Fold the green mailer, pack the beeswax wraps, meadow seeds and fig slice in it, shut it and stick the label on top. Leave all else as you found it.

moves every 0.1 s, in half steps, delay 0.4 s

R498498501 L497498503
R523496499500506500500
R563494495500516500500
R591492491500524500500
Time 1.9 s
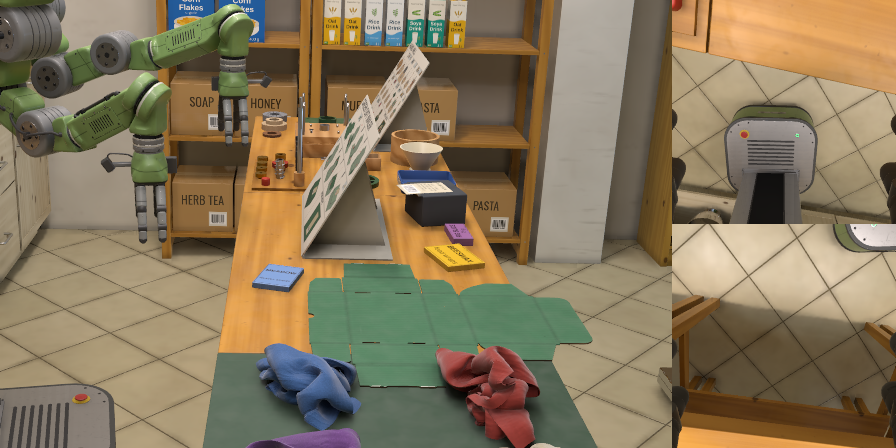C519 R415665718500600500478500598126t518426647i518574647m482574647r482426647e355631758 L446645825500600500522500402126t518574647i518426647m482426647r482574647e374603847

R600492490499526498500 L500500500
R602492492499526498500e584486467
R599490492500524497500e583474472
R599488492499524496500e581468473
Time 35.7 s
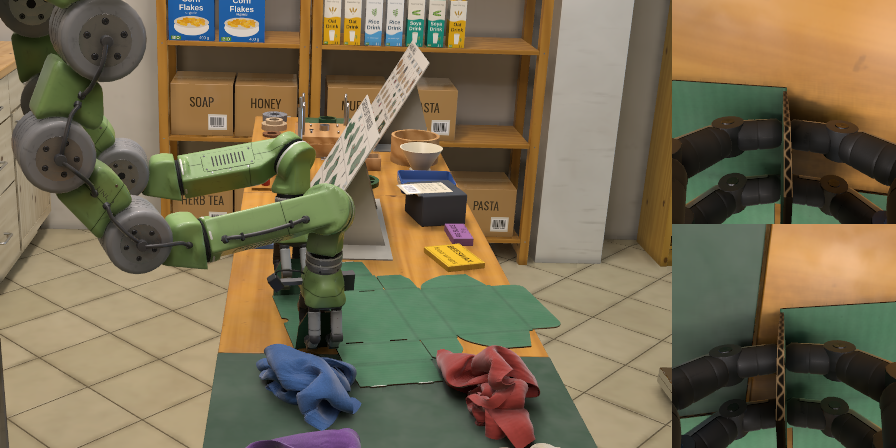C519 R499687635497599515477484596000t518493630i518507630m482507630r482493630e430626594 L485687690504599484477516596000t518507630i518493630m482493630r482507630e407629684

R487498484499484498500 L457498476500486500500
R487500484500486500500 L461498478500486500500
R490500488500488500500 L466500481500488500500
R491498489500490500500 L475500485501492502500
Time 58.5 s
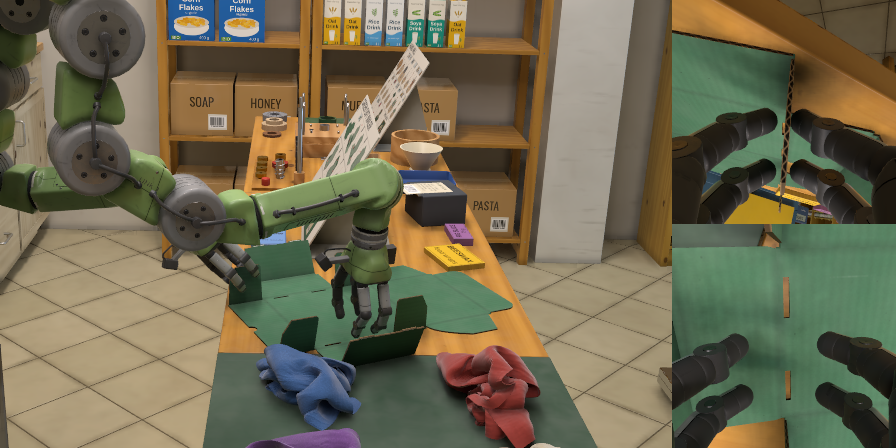C519 R516678641493599514456484588041t518471647i518529647m482529647r482471646e449620602 L464678681565575513457522587006t518510647i518488647m482488647r482511647e347632680

Lt500476486i500532478m500532479r500468478
Lt500469479i500541467m500541468r500459468
Lt500471480i500541468m500540469r500460469
Lm500539471r500461470
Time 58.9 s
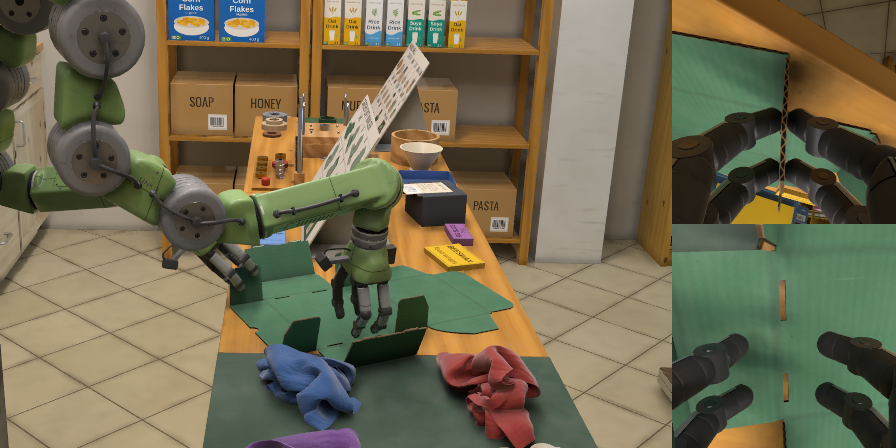C519 R516678641493599514456484588041t518471647i518529647m482529647r482471646e449620602 L464677681565575513457522587001t518509647i518492648m482491647r482508648e347632680

hold
hold
L508494504493498513500
L516488507487498529500
L522486508482500535500
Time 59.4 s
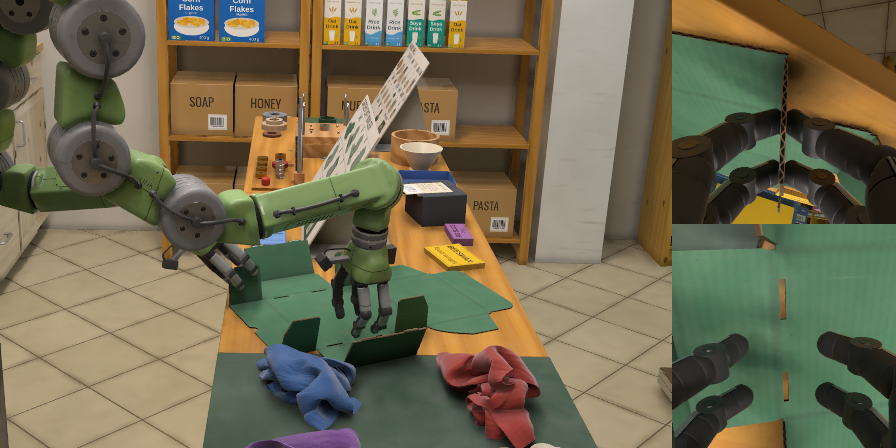C519 R516678641493599514456484588041t518471647i518529647m482529647r482471646e449620602 L464678681565575513457522587000t518505645i518493646m482493645r482505646e347632680

L522488508481502536500
L522490508480500539500
L520492509480500539500
L520494509480500539500
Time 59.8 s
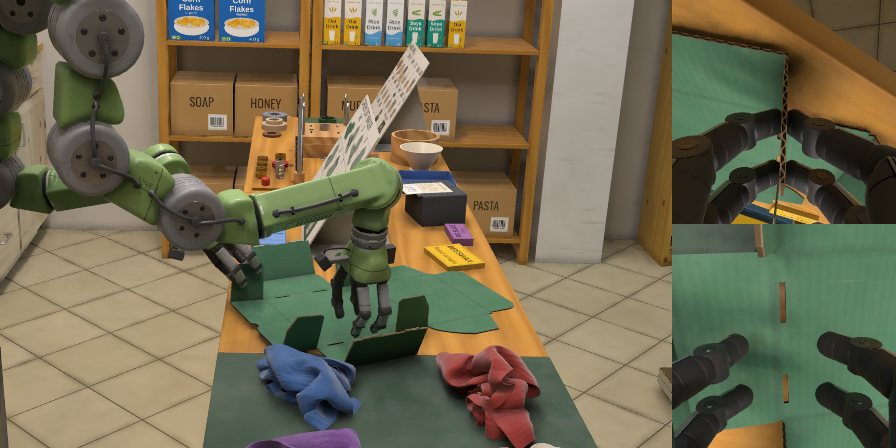C519 R516678641493599514456484588041t518471647i518529647m482529647r482471646e449620602 L466676682555583509453522586000t518506646i518494646m482493645r482505645e353633678

L522496508480500539500
L522498508480500539500
L523500509480500539500
L523502509480500539500
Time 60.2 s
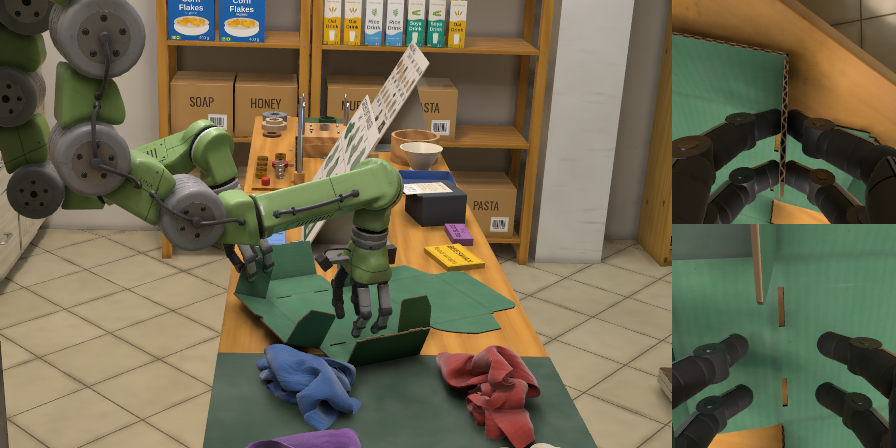C519 R516678641493599514456484588041t518471647i518529647m482529647r482471646e449620602 L470675684532595497448521583000t518506646i518494646m482493645r482505645e373636677

L520504509482500538500
L516508507490498526500
L513510503497496513500
L510514500504496505500
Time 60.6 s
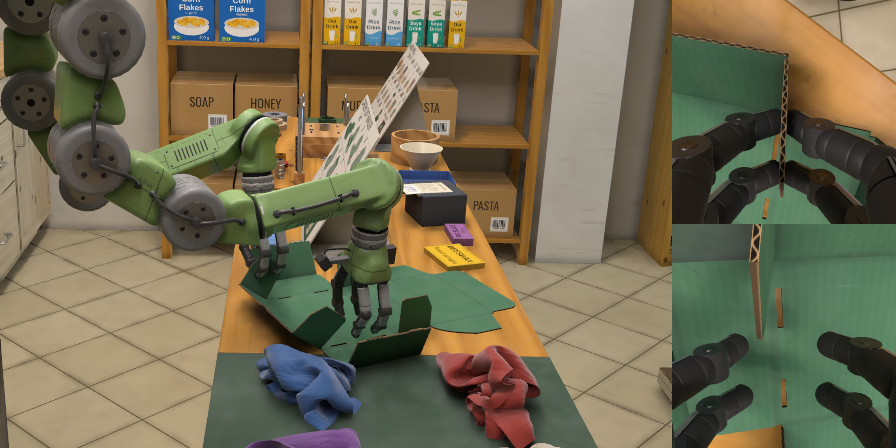C519 R516678641493599514456484588041t518471647i518529647m482529647r482471646e449620602 L475675686503598482442516580000t518506646i518494646m482493645r482505645e399631682

L508518501507496505500
L510522502507496505500
L511526504508496504500
L511532504508496504500i500539471m500540470
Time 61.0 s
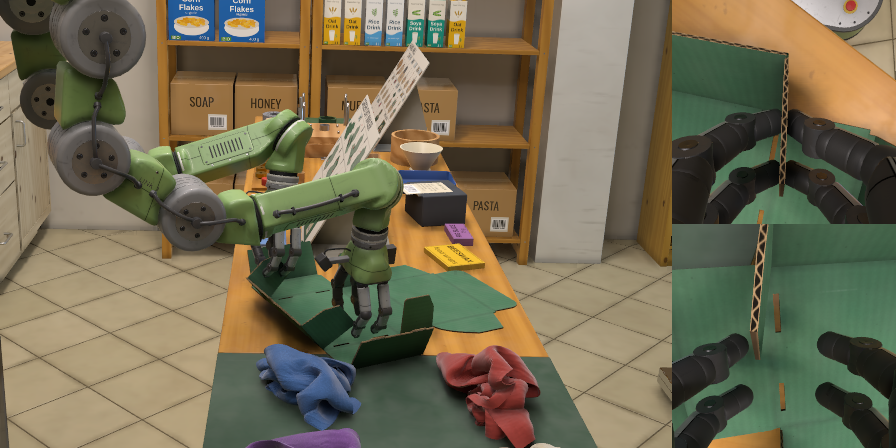C519 R516678641493599514456484588041t518471647i518529647m482529647r482471646e449620602 L478675686491597478439512578000t519506645i518494645m482493645r482505645e409627685

L510536502511496504500
L507538502511498504500i500537473
L504540502511498501500
L501542502511498501500i500536475m500539470
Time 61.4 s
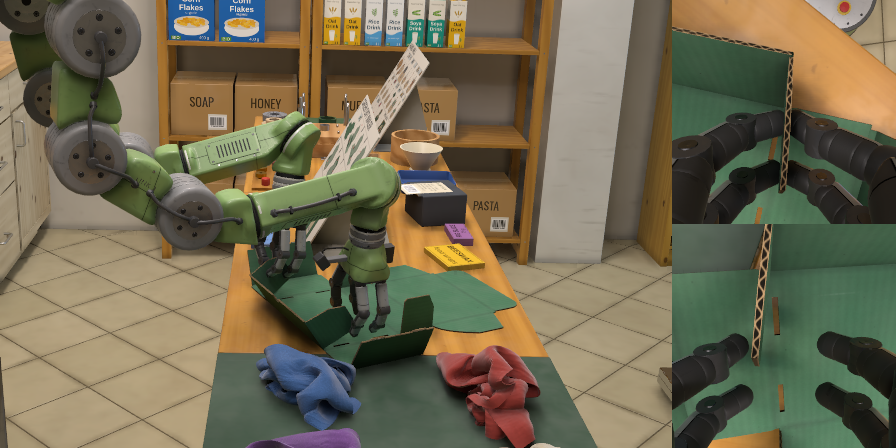C519 R515678640493599514456484588041t518471647i518529647m482529647r482471646e449620602 L479676687488597481438508578000t519507645i518495644m482493645r482505645e412626685

L500542500511498501500
R501500502 L494538499
hold
hold
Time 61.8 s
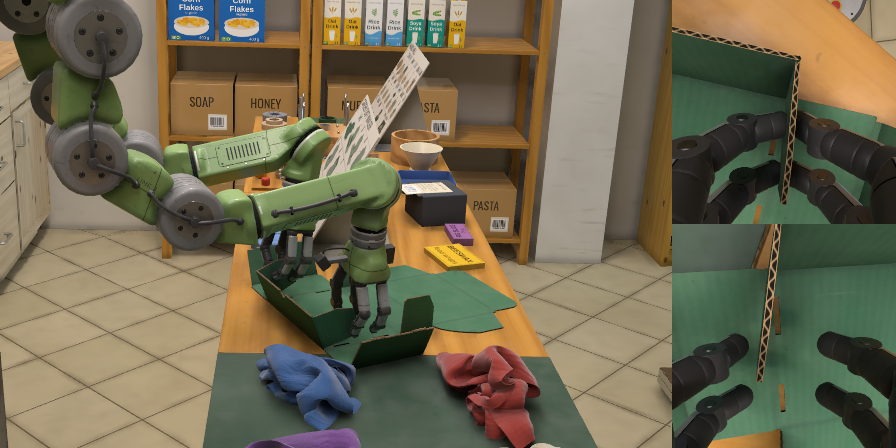C519 R516678640493599514456484588041t518471647i518529647m482529647r482471646e449620602 L482679687485598485436502577000t518508645i518496642m482493645r482505645e416624684

hold
Rt500517501i500492502
Rt500521497i500485497
Rt500523495i500483496
Rt500519493i500483494
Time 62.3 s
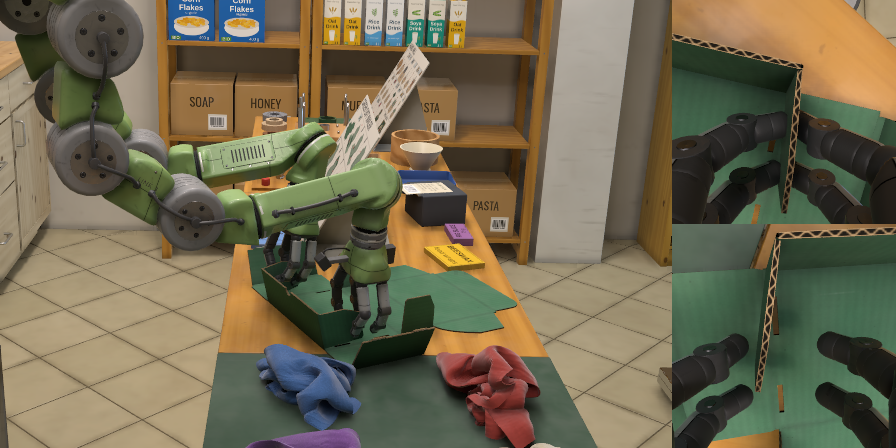C519 R516678641493599514456484588041t518471647i518529647m482529647r482471646e450620602 L483680688483598488436499577000t518508645i518497642m482493645r482505645e418624684

Rt500512496i500486496
Rt500510496i500487495
Rt500513494i500486494
Rt500516492
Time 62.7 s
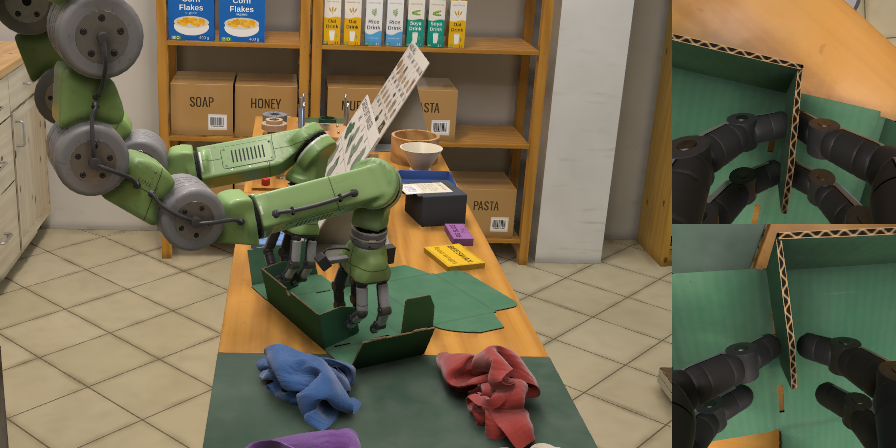C519 R516678641493599514456484588000t518496643i518512644m482529647r482471646e450620602 L483680688483598488436499577000t518508645i518497642m482493645r482505645e418624684

Rt500518491
Rt500519490
Rt500519489
hold
